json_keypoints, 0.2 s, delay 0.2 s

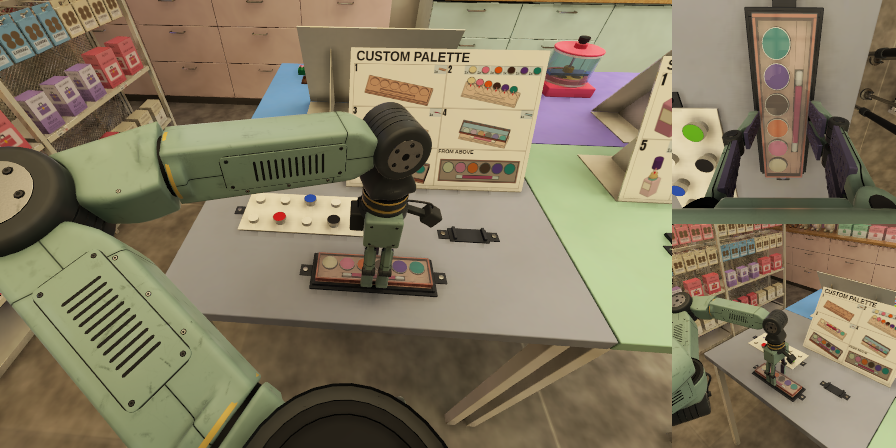R 554 -39 37, 0 0 -100, -100 0 0, 57. Camera 235 6 473, 68 5 -73, 7 -100 0
{"arm": {"points": [554.0, -38.8, 157.3, 592.5, -38.6, 37.3, 515.3, -38.9, 37.4]}}

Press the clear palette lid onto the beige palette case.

{"arm": {"points": [554.0, -38.8, 145.2, 588.5, -38.6, 25.2, 519.5, -38.8, 25.2]}}
